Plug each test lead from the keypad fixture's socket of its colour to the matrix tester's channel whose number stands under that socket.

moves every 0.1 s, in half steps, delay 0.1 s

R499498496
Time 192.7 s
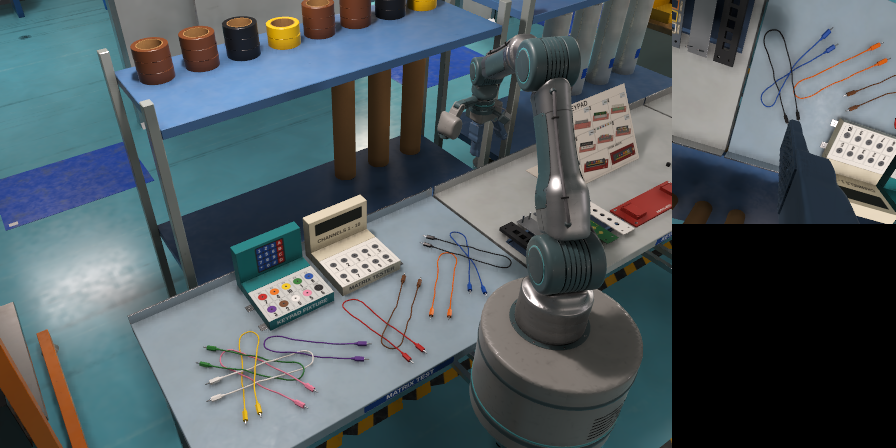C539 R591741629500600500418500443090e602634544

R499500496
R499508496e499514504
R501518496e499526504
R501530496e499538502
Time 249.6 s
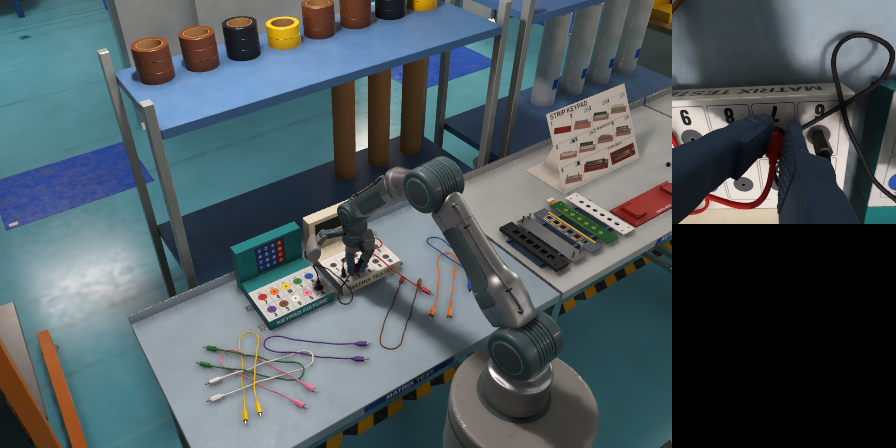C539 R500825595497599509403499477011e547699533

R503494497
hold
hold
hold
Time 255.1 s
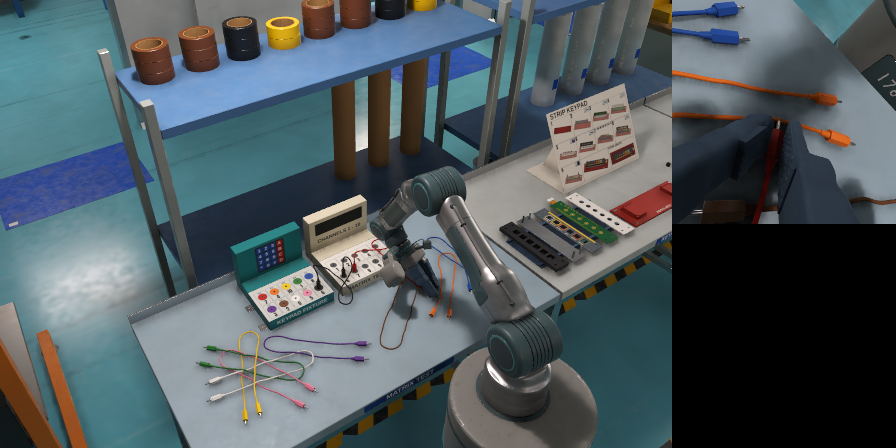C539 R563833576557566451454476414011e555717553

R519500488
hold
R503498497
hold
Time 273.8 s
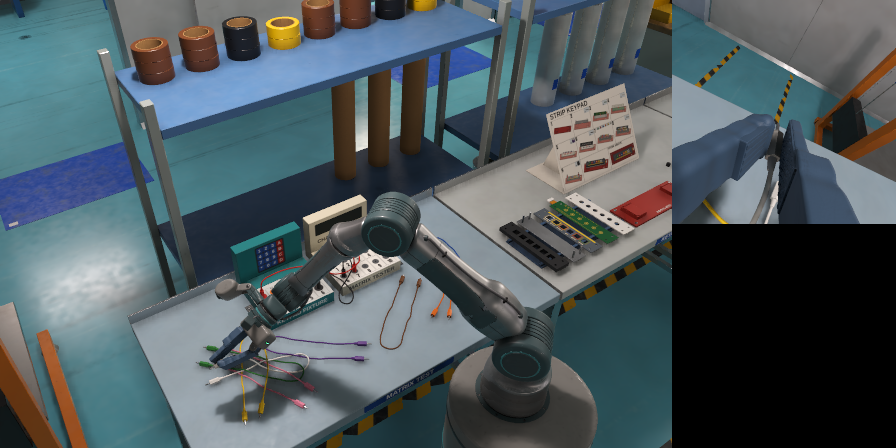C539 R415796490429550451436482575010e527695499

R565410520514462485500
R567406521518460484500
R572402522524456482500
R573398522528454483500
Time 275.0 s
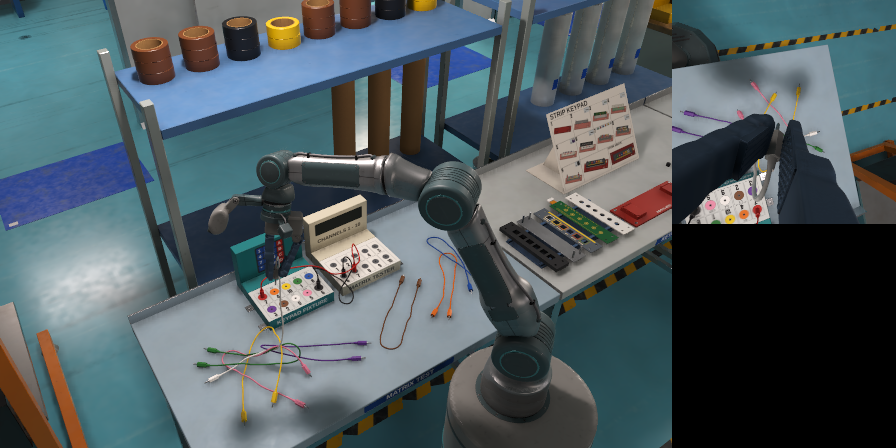C539 R458737505492596474402488487010e554674487

R545386511555468502500
R531380507554468507500
R520378502551472510500
R511382501545476511500
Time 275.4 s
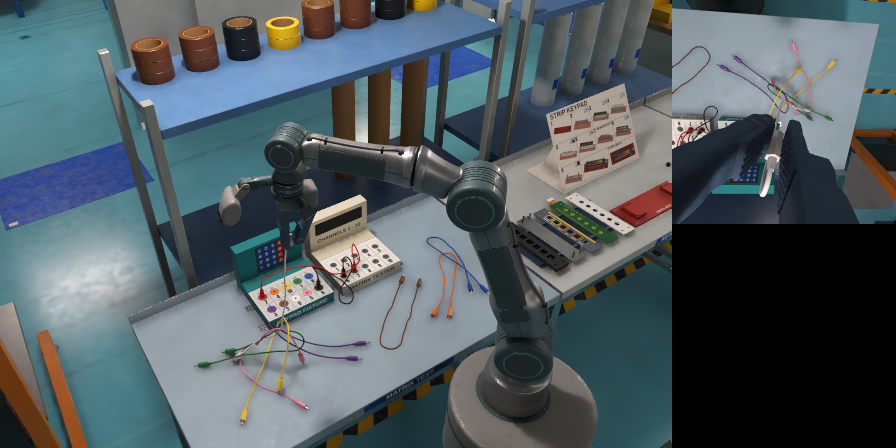C539 R466714507490599511408495461010e564669479

R506402500536482510500
R504426499526488509500
R502452499517494507500
R506468500510496505500
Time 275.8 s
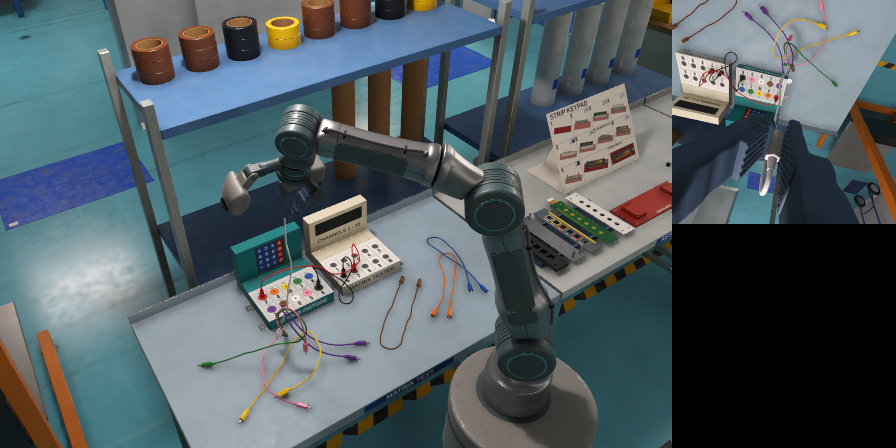C539 R467696507481593532413499450010e567668476

R519486509
R536498521
R552506534500502500500
R568508544
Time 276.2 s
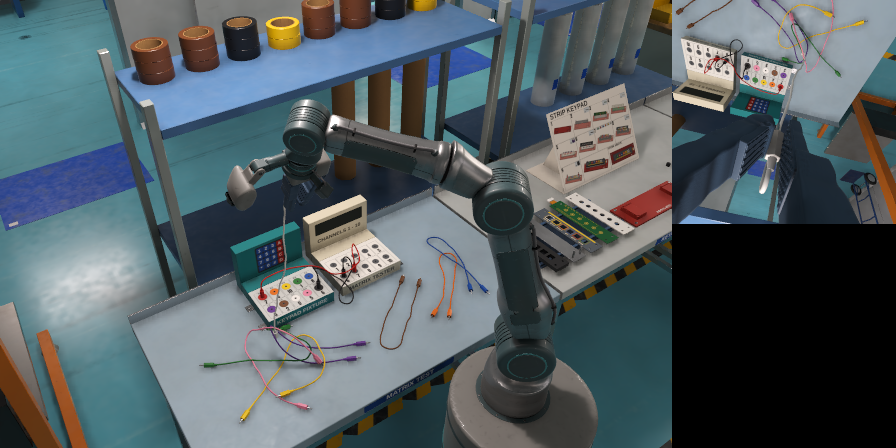C539 R471694510479592535414500449010e574666476

R575510548501504502500
R576510550
R575510548500504500500
R574512551502504499500
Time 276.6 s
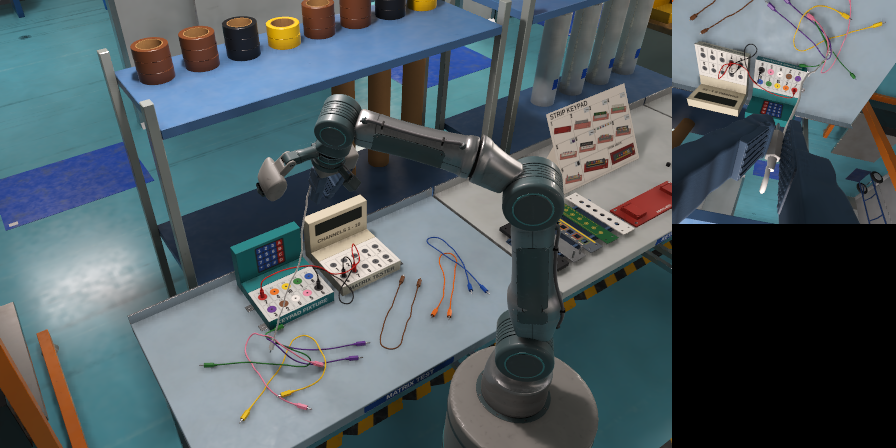C539 R486697521479591535413499451010e588664475

R576514550502504499500
R576514550500504500500
R576514550500506500500
R574516551
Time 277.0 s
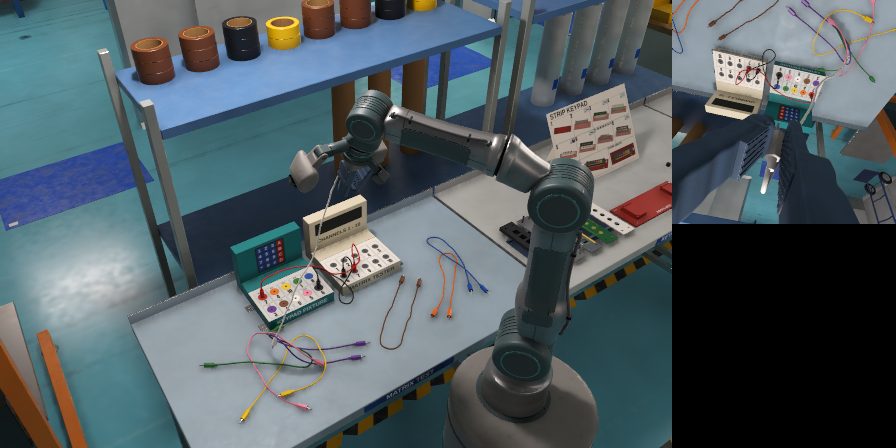C539 R501700531479591535412498453010e599664471

R571522549502504499500
R566528547502506499500
R552544541502506499500
R531560532502506499500
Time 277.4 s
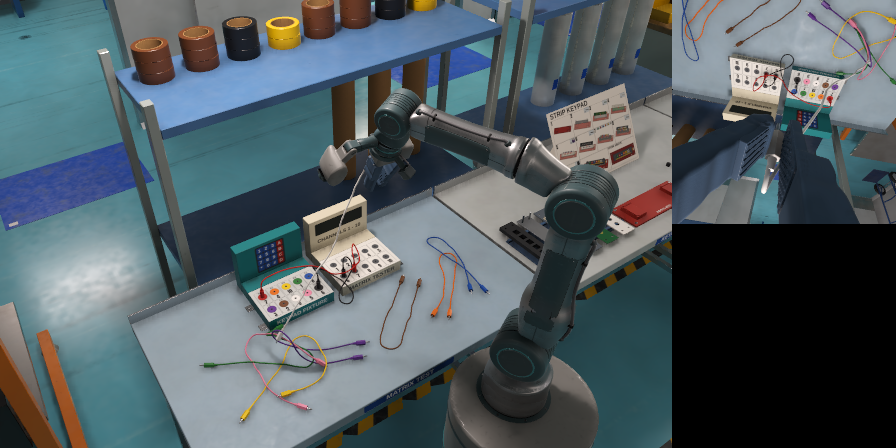C539 R514706542480591536410498456010e604665466

R495572512502506499500
R464576490
R437574471501504502500
R424570463501506502500
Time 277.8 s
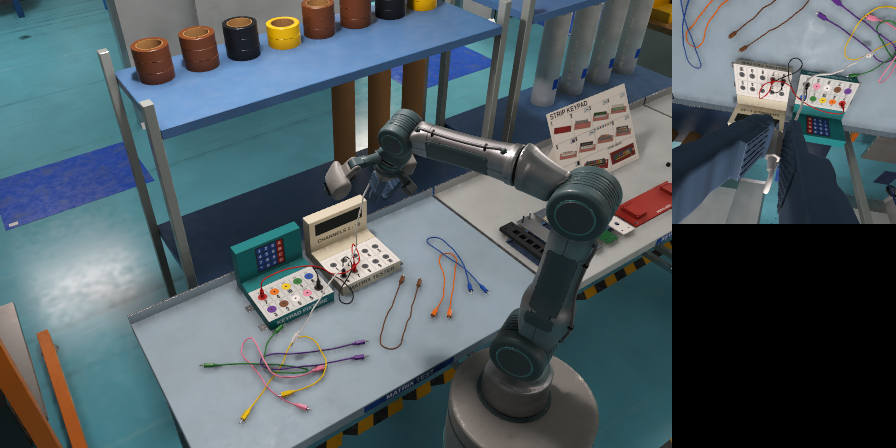C539 R512722544482591538409499460010e601664469

R415570461499506502500
R412576464499506502500
R412580472499506502500
R416584484501506504500
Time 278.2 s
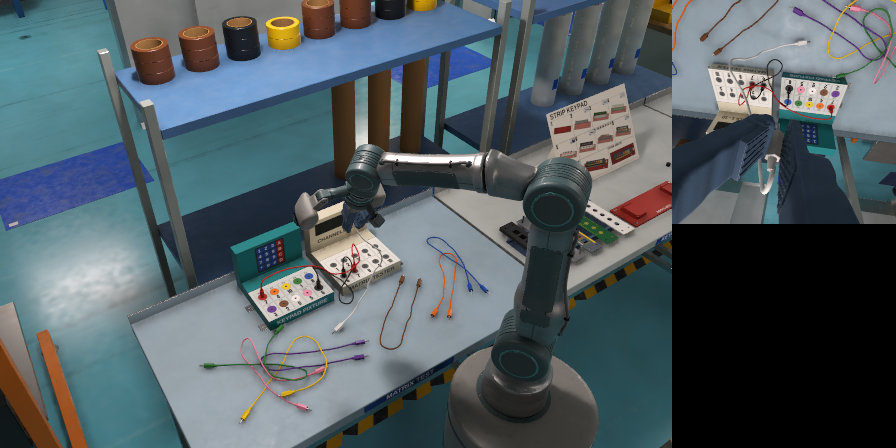C539 R493738537484591539406499465010e588664476

R426588512501506504500
R436592538499506504500
R444594557499504502500
R448594564501504502500
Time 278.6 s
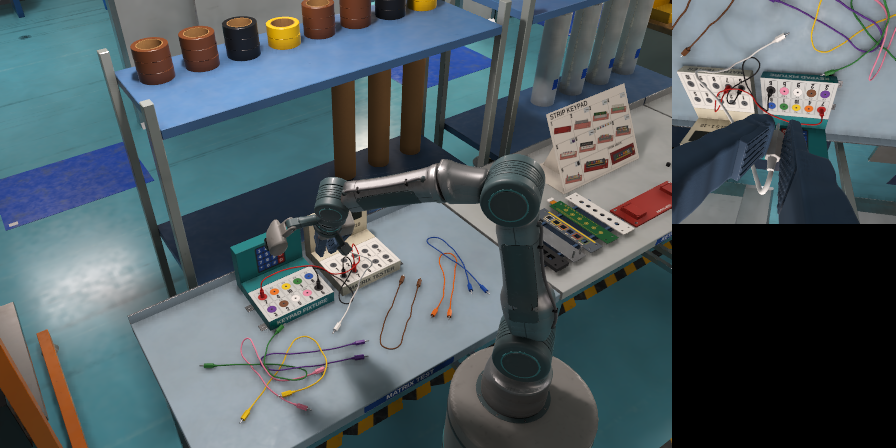C539 R478757540485591539405497469010e569668483

R451592565501506504500
R451590565501506504500
R451590565501506502500
R451592565501504502500
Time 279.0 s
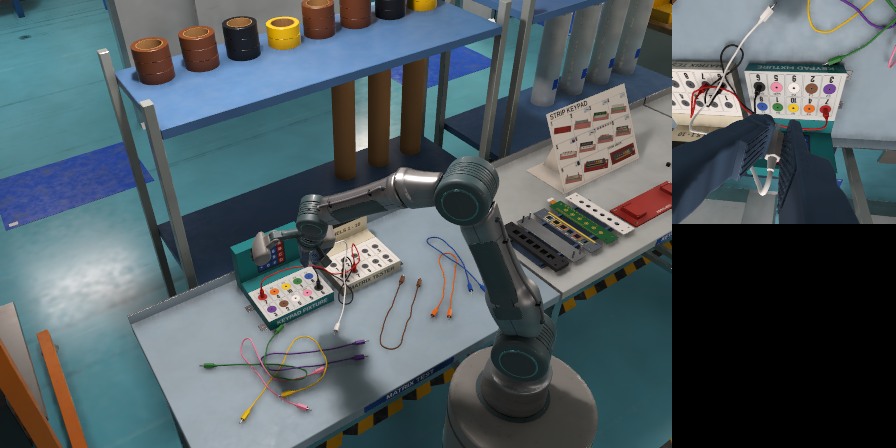C539 R467777553486591539404497473010e550677494

R452596563501504504500
R458600555501504504500
R474606537502504501500
R489606520
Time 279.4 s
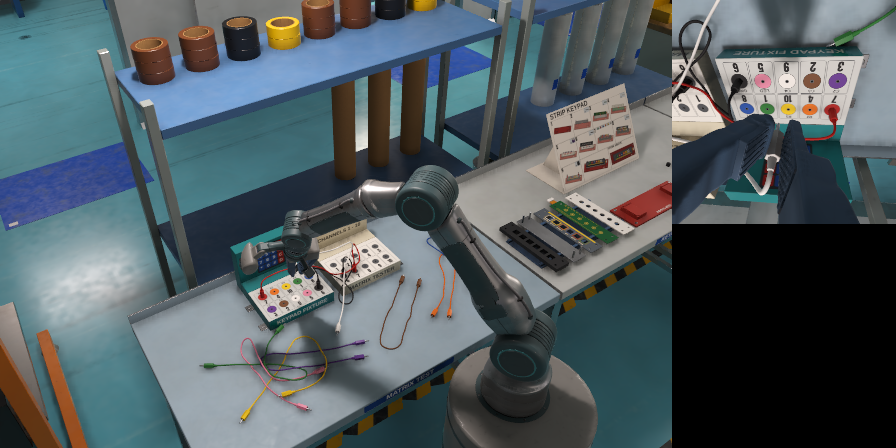C539 R456799565487591540403496476010e535690504

R500590506
R505568503
R504542501
R504524501
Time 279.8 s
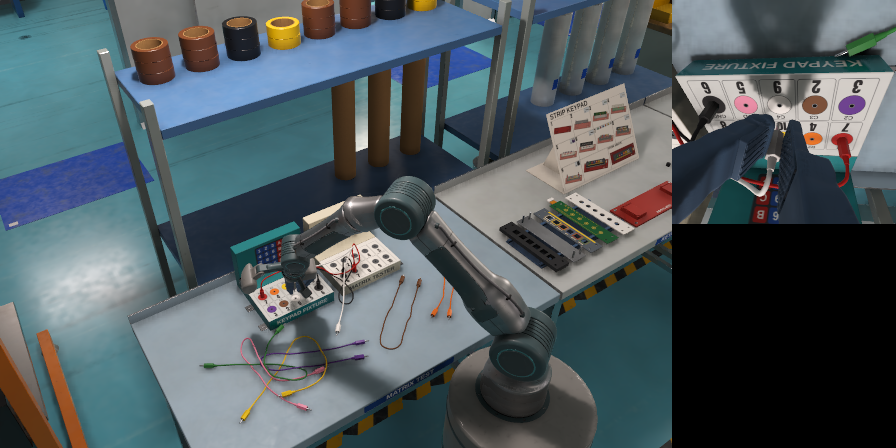C539 R455817566487590541403496477010e529697507

R502508499
hold
R502498501
hold
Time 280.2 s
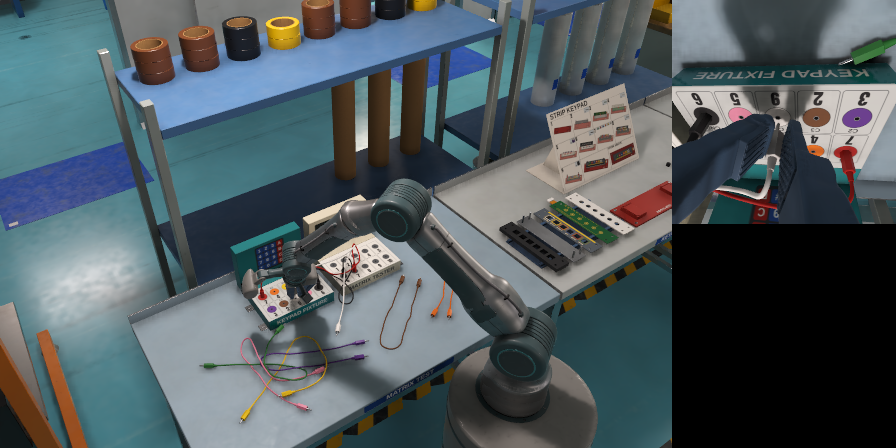C539 R455819566487590541403496477010e528698508

hold
hold
R504500499
R504504501501500498500
R504508501
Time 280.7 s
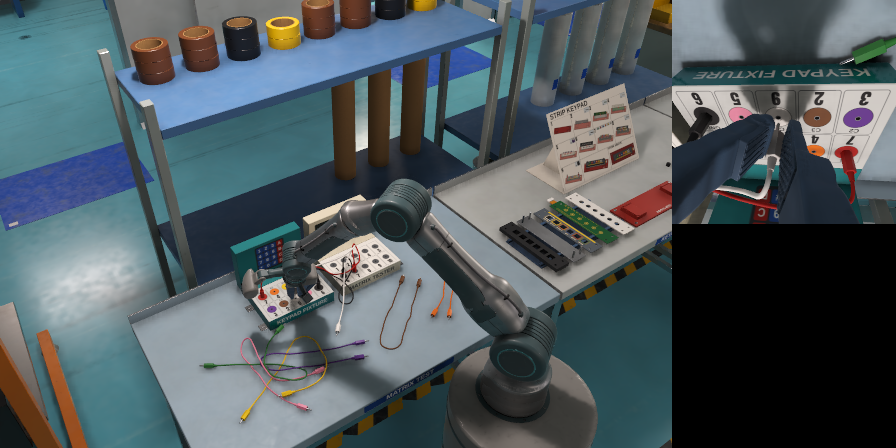C539 R456819567487590541403496477010e528698508

R502506499502500499500
R502504499
R504504499
R504504499
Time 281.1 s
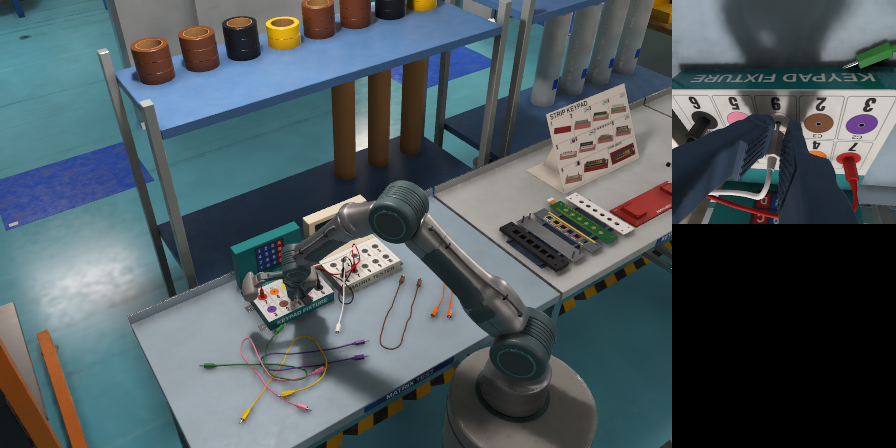C539 R456821567488590542403497477010e527699508

R504504499
hold
hold
hold
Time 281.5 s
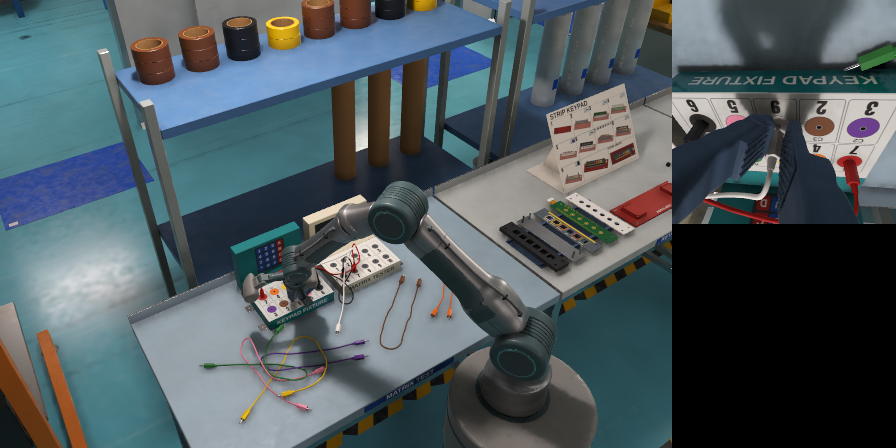C539 R456822567487590542403497477010e526700508

R504510499
R504518499
R504518499
R504510499499500498510
R504504499498500499505
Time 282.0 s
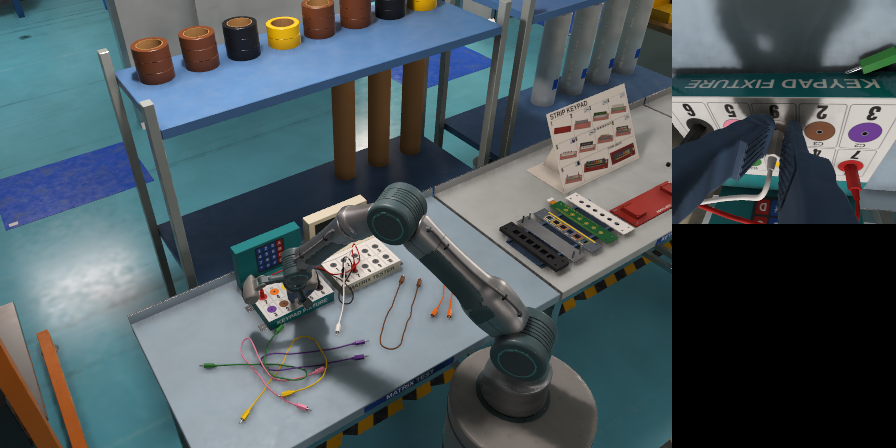C539 R456824567487590543403498477010e525701508

R504498499496500499500
R504496499486502496500
R502492499475502493500
R502490499469500493500
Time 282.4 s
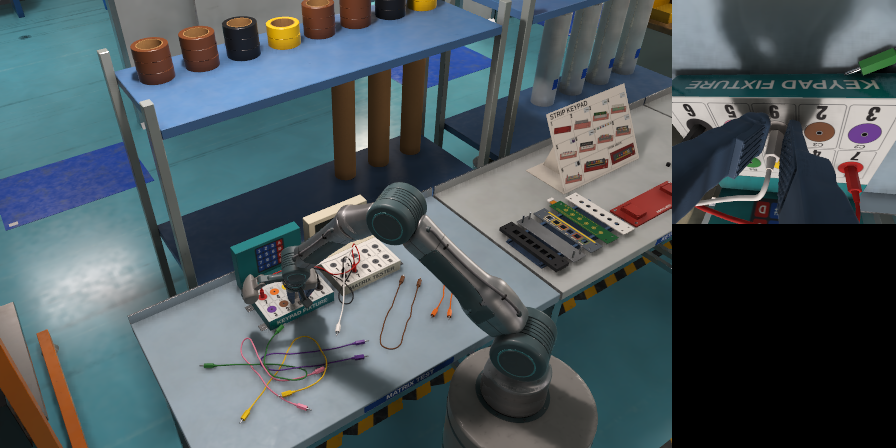C539 R456824567490592537403499478016e526702510

R504490499467500493500
R505492496466500492500
R505494494468500491500
R503494497480500496500
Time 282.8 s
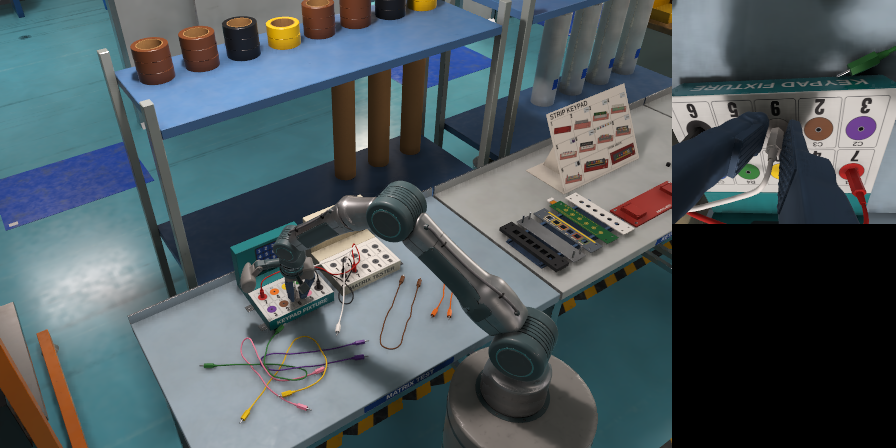C539 R456822566496599514403499478016e526706517

hold
R504496499
R504498499500500500484
hold
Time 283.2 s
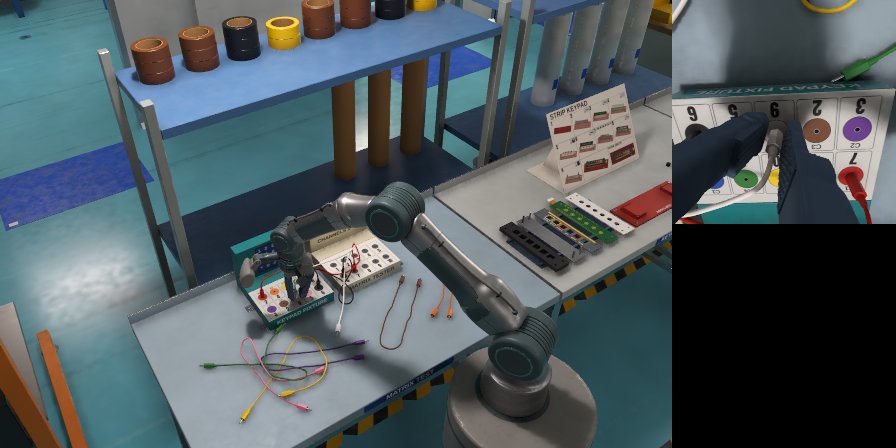C539 R456822566497600508402499478016e526707518

hold
hold
R504498499
R504508499
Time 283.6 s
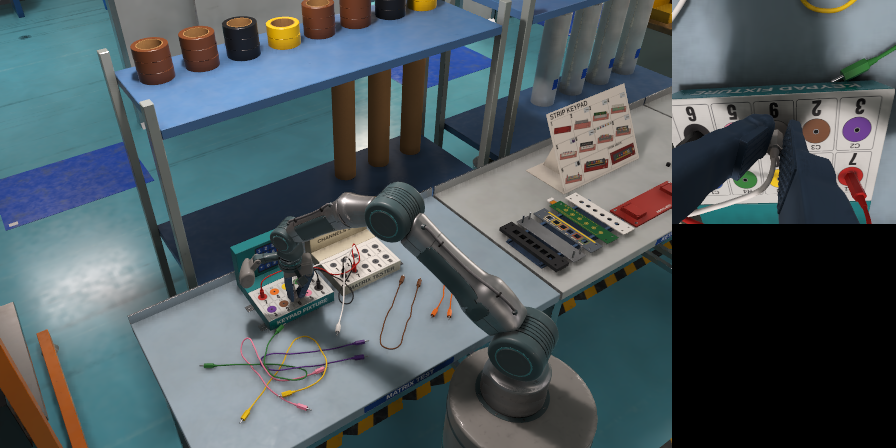C539 R456822566497600508403499478010e526707518

R504520499
R504532501
R506540500
R506534498
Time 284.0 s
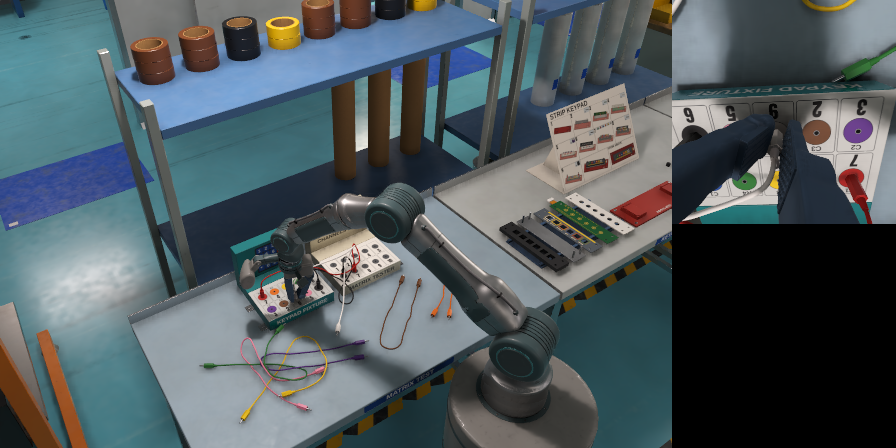C539 R456824566497600509402499478011e525708518

R506532498
R505516496
R505502496
R505498496
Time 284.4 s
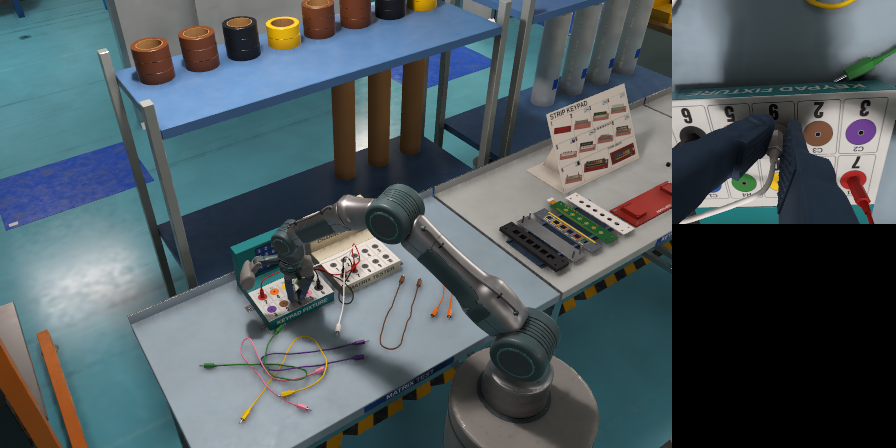C539 R456824566497600509403499478010e525708518

hold
hold
R504496499
R504496499500502500510
R504496499500502500506
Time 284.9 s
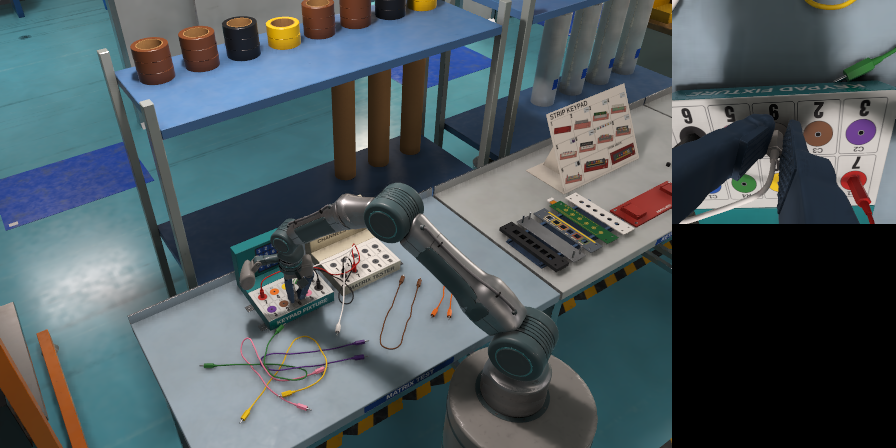C539 R456824566497600508402499478010e525708518

R504496499500500500500
hold
hold
R502496499
R500492500
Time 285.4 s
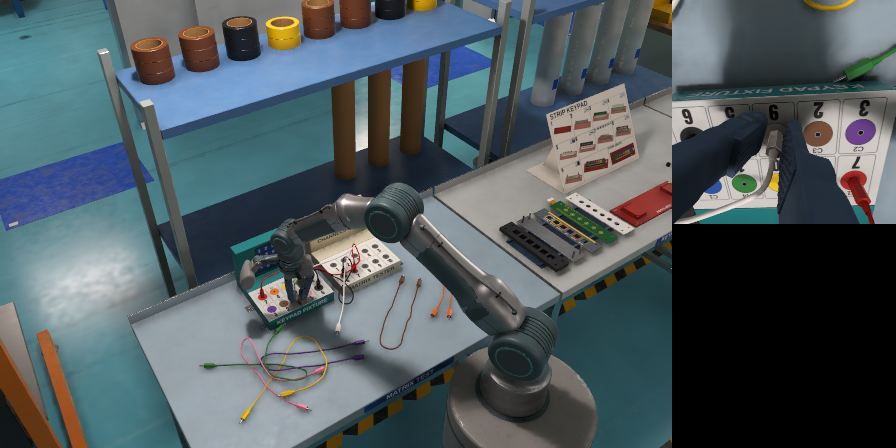C539 R456824566497600508402499478017e525707518

R500482500
R502466499
R502440499
R508418498496500501500
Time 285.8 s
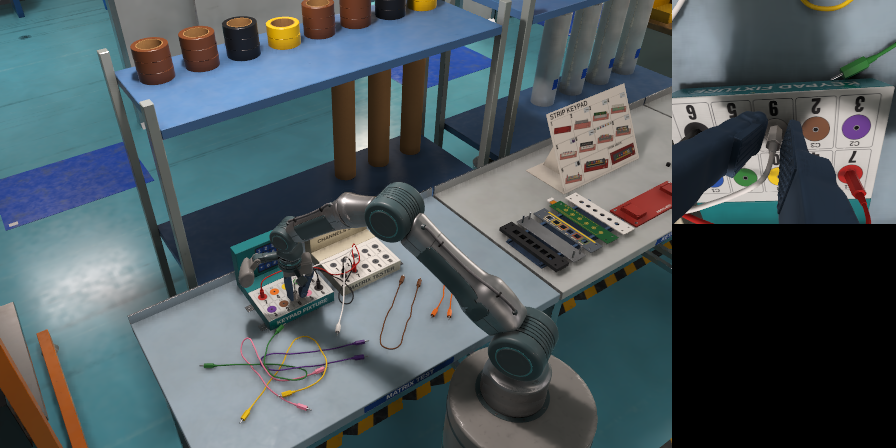C539 R455819566497600508402499478017e527705517

R524406491478502503500
R544410480458504506515
R570440470446506508500
R590474460440508508500
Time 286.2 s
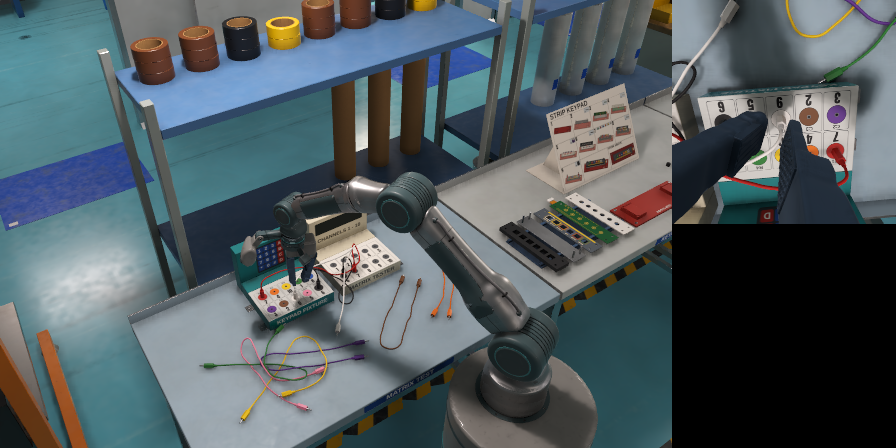C539 R461801564494599490402492481020e536697520

R595496456438510508500
R592504459438512508500
R586520461440514508500
R579540463439516506500
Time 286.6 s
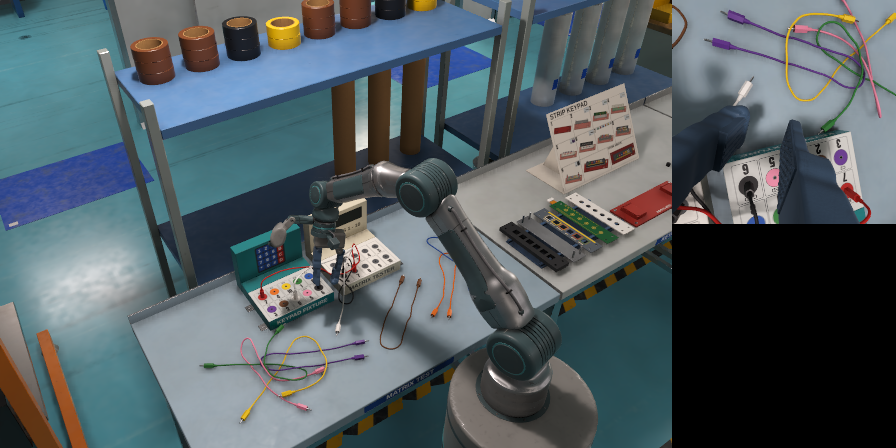C539 R480801555486586450402480494032e546697530

R556566464441516505500
R532582467447516504500
R510576470463512503500
R494558475480506502500
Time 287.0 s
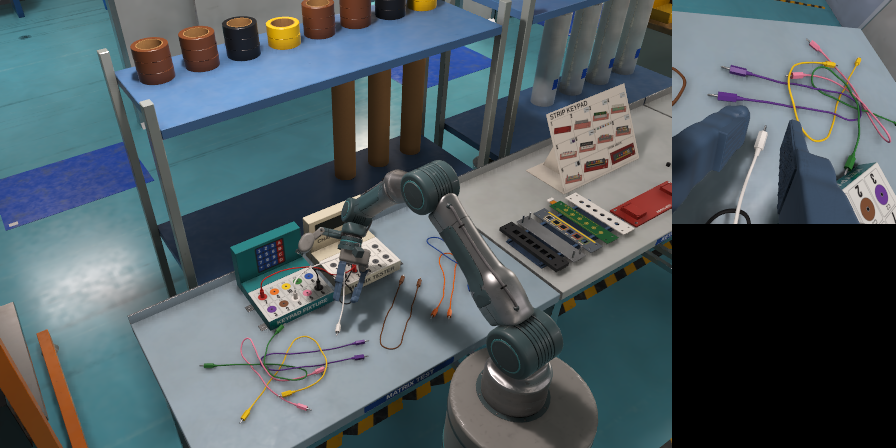C539 R490815549476560423403478514032e546713544

R490536480492502500500
R492522488
R496508495
hold
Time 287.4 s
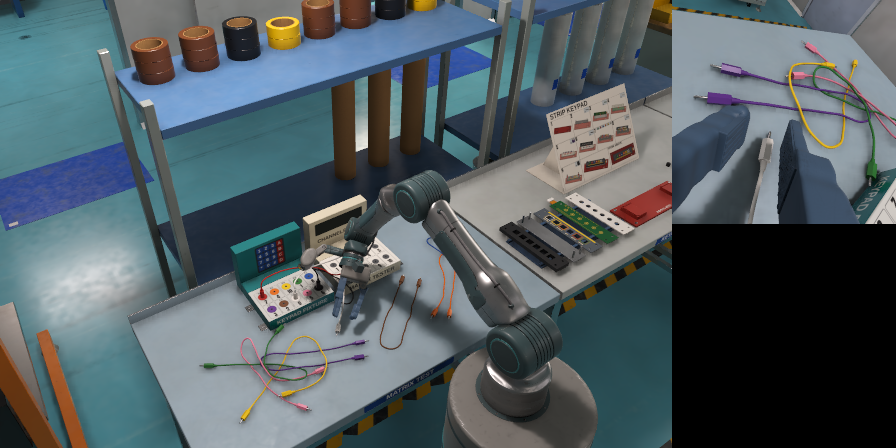C539 R488823546474554420404479517032e543718546

hold
R503518495500498500490
R501536491500496500487
R497540489500496500500
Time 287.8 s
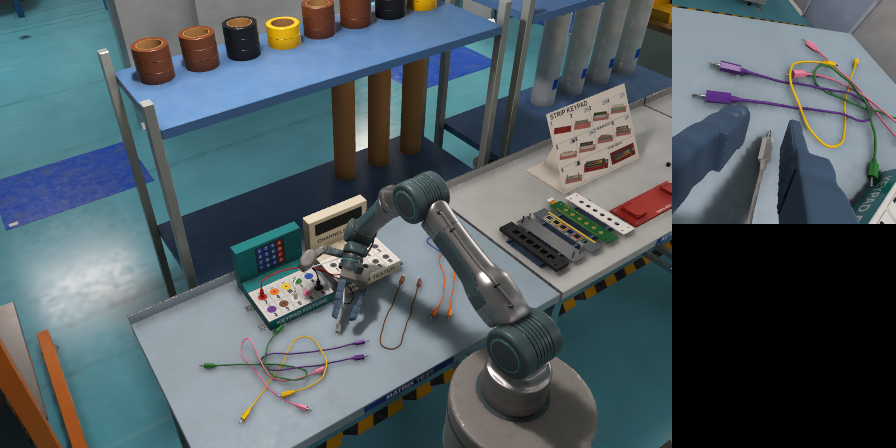C539 R488825545475555420404479516027e542720546

R495528489
R495520489
R495516491
hold
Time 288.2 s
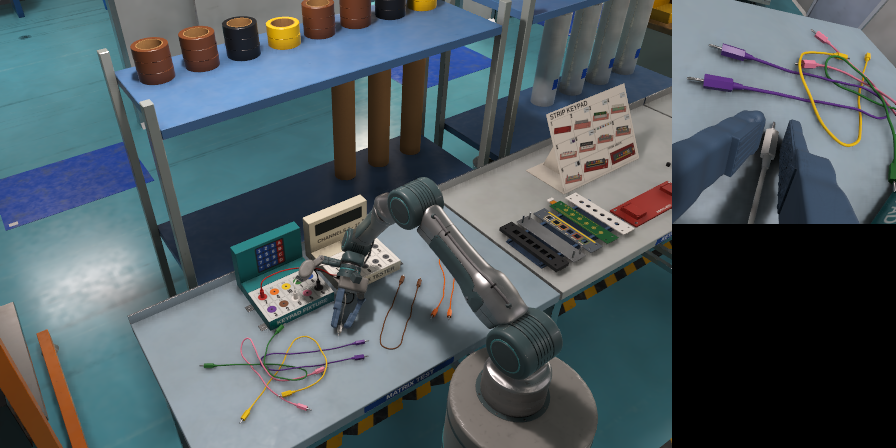C539 R487832543476555420403479514019e540724547

R501506496500500500491
R499504498501500502500
hold
R499502496
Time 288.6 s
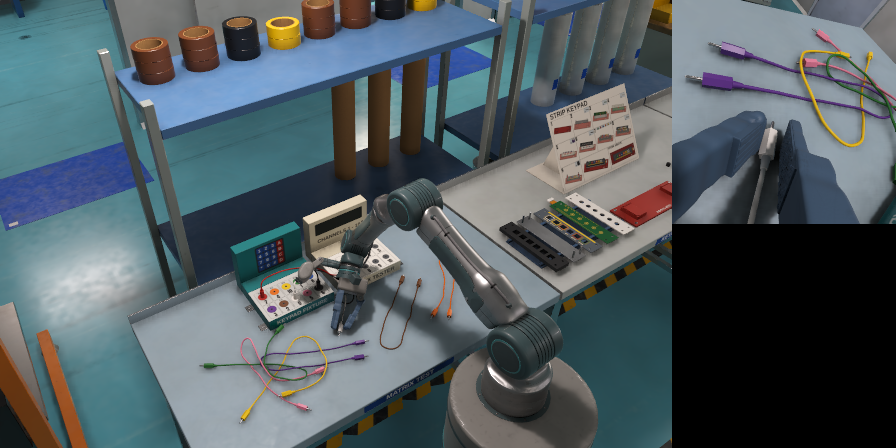C539 R487832543477555420403479514012e539724547

R500502494
R503500482500498500500
R505500467
R506498452500496500500
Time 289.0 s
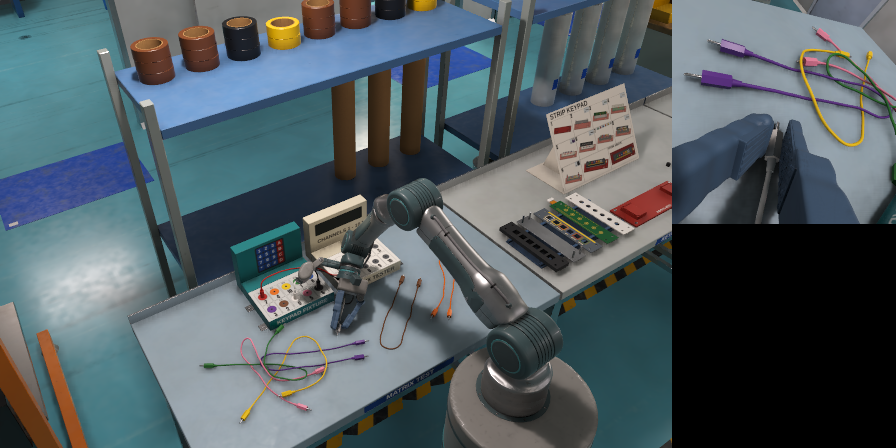C539 R487832542477555419403479513011e539723546

R507498446500494500500
R507498441500492500500
R507498439500492500500
R510498436500492500500
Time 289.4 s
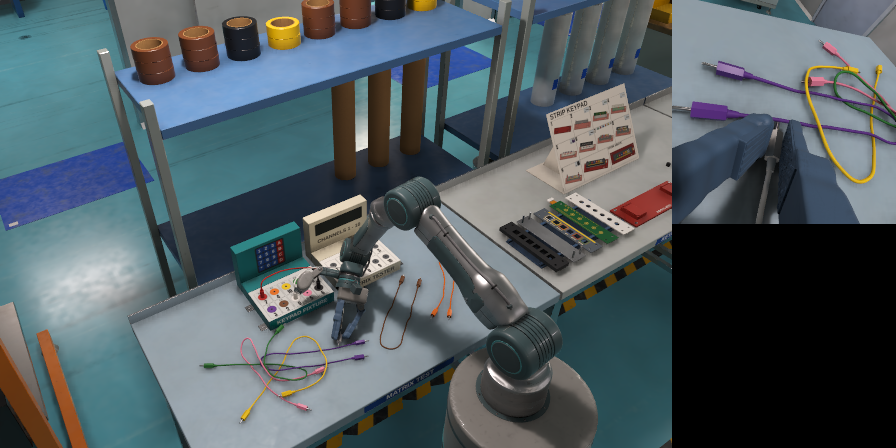C539 R488832531480555419403479509011e537719541

R509498434500494500500
R509498434500494500500
R511498432498492501500
R512498436498492501500
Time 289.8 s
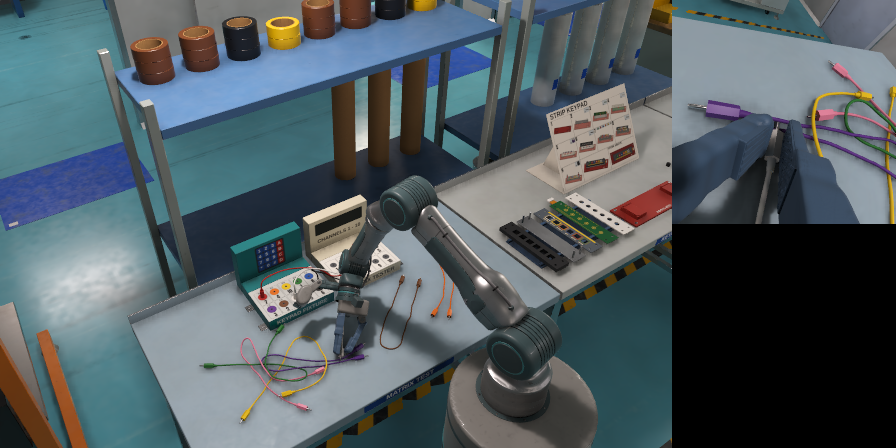C539 R489832517484555418402479505011e534715536

R510498438500492500500
R510498443500494500500
R511498447500494500500
R511498455500494500500
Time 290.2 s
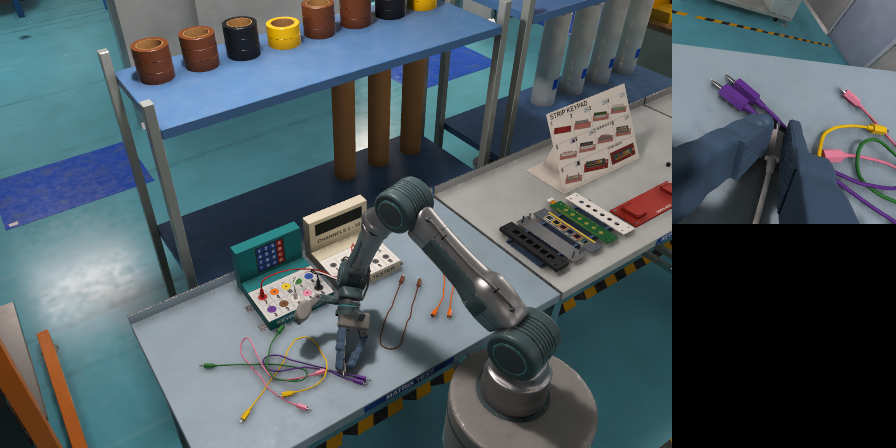C539 R491832505488555417402478500011e531712530

R509498462500496500511
R506498477
R503496491
hold
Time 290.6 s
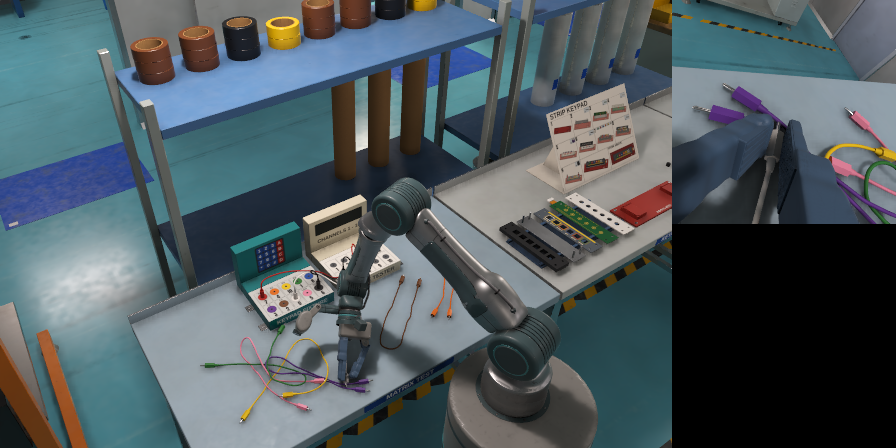C539 R492832499490555417402478498018e530710527

hold
R504502499
R504500501
R506490505
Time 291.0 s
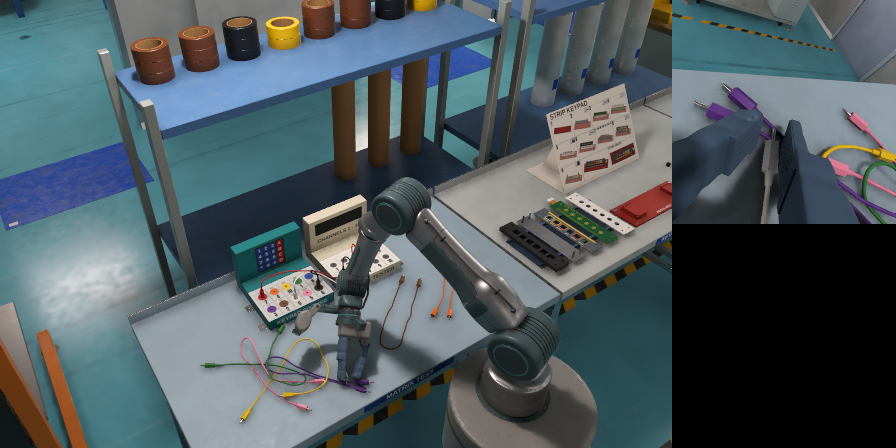C539 R492832498490555417402479497021e530710527

R507478510498498501511
R505468517491498499500
R503466522484496496500
R503466522480496496500
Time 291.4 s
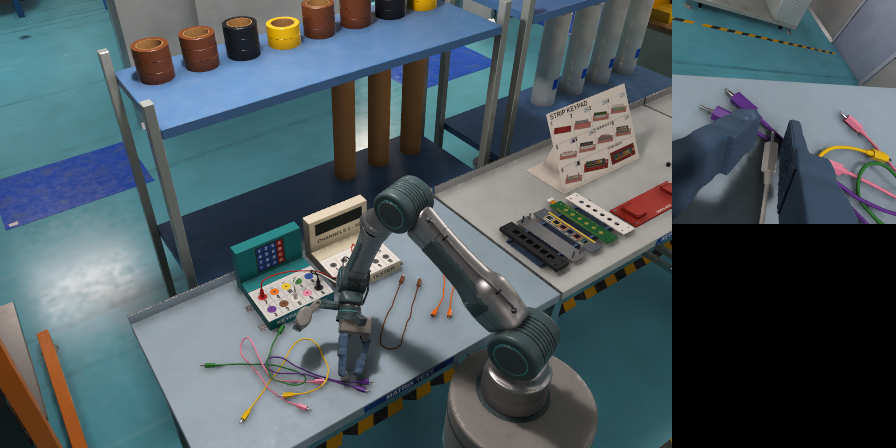C539 R493827501492552415402480497032e531710529

R502470520480496496500
R503480511486498496500
R501490504
R502496499498500501500
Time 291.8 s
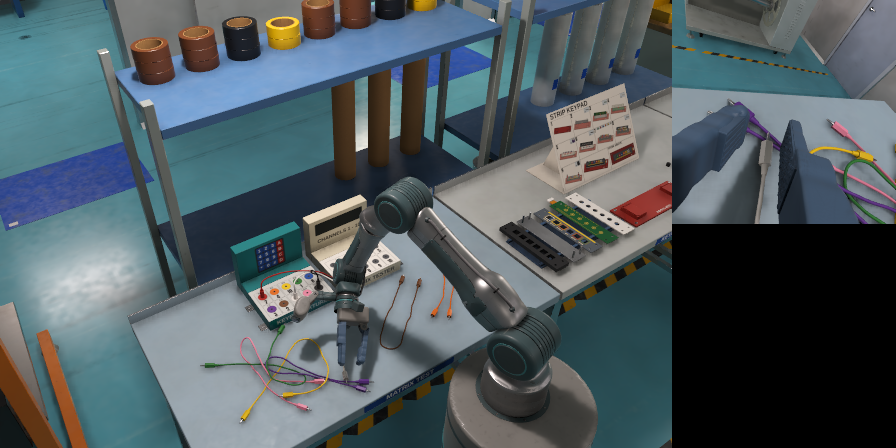C539 R493823505495542409402483497032e531713532

hold
R502500499500498500490
R501508498500492500500
R503516495501486502500
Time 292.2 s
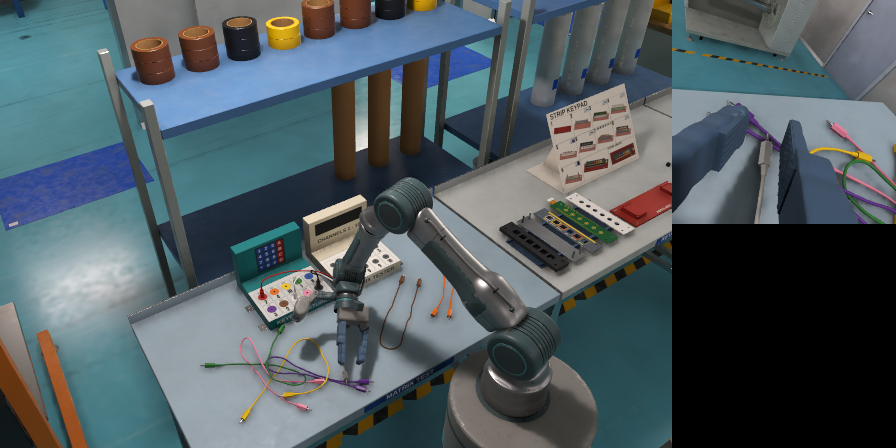C539 R493823505496542409402482496031e530714532

R503522495499482502500
R503522495498482501497
R501522489500488500500
R499524484
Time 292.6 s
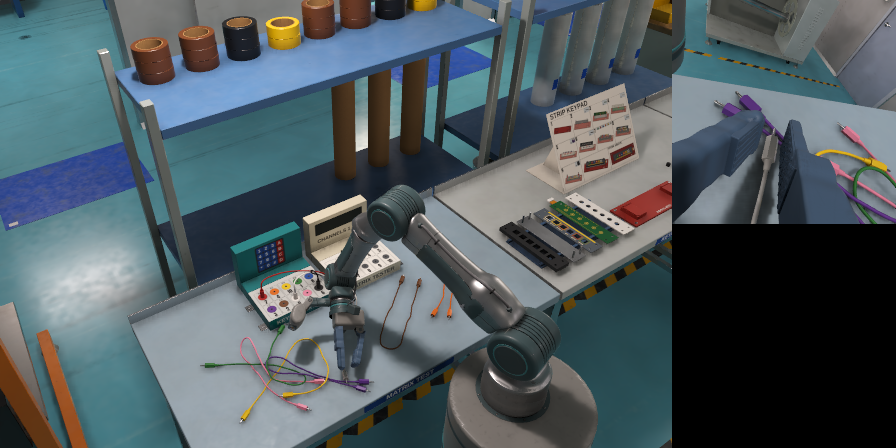C539 R493828504507541409403482484019e526720532

R501522483
R501520489
R501510496
R501508496501500502496
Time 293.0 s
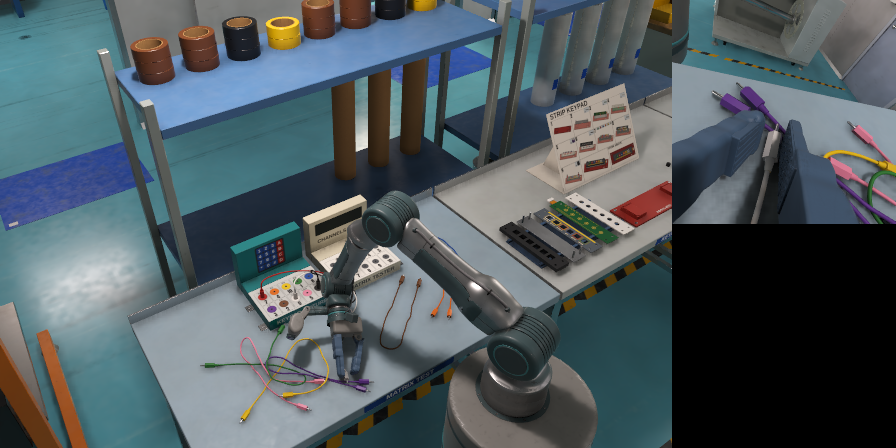C539 R493831501508541409403482483018e524723531

hold
hold
hold
R494506495501502504484
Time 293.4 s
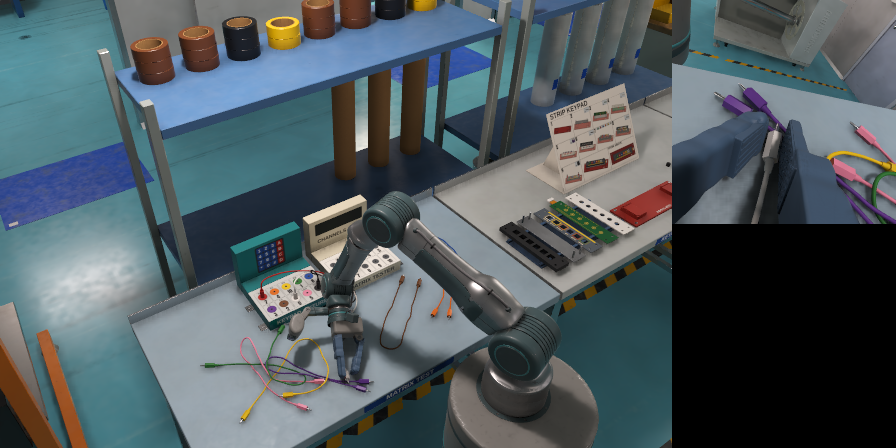C539 R494832501509541409403483483016e524723531

hold
R497504497
hold
hold
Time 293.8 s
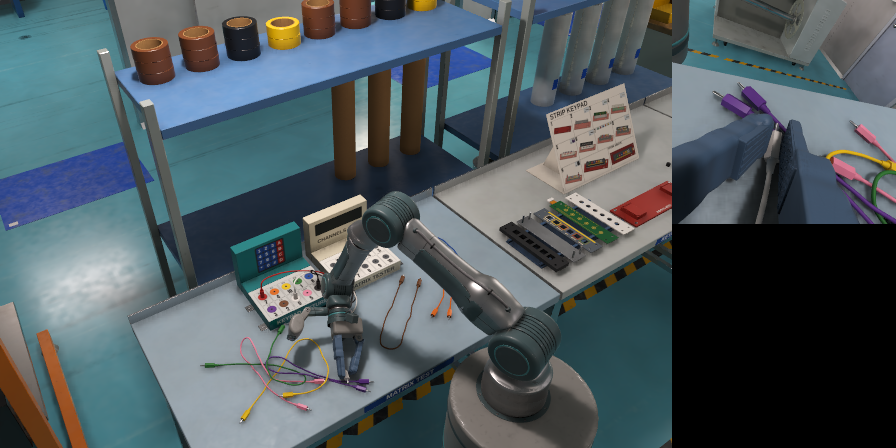C539 R493832501508541409403483483011e524723531

hold
R499486498
R502466499501500504500
R507438508507500504500
R511420522514500506500
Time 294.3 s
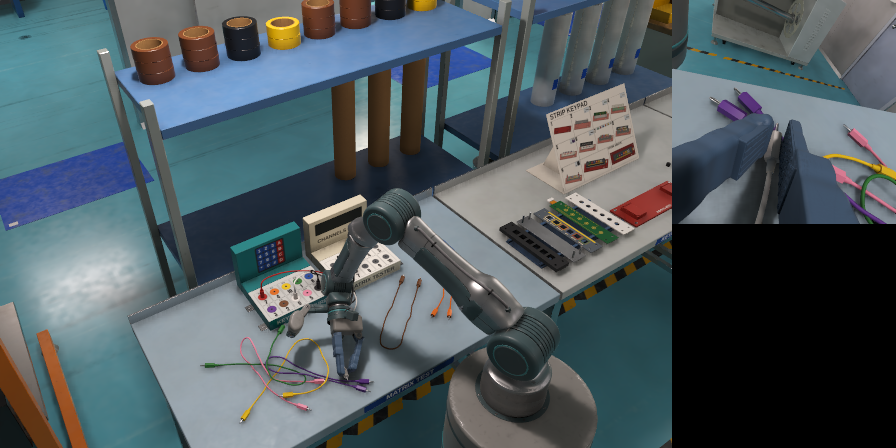C539 R493826502507543410403481483011e527716530

R514410546524500509500
R519412569531500513500
R524418585536500514500
R527428594540500513500
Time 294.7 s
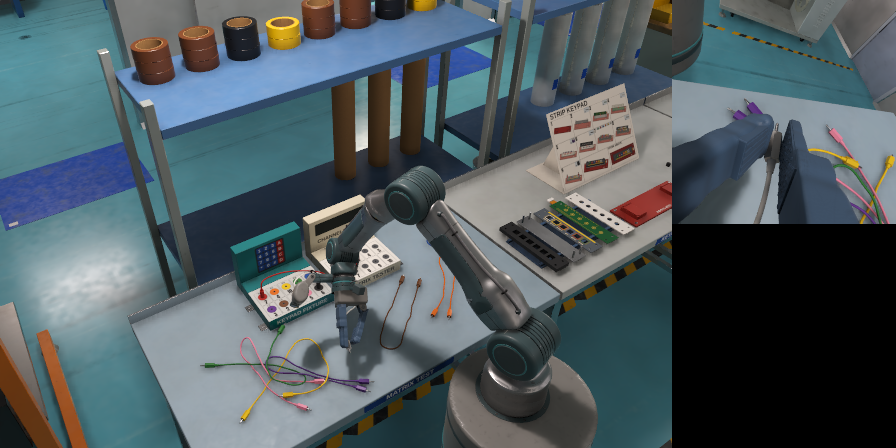C539 R497808515502562421405476479011e541696524

R526442605546502513500
R528458613550502512500
R530472618553504511500
R529484623557504510500
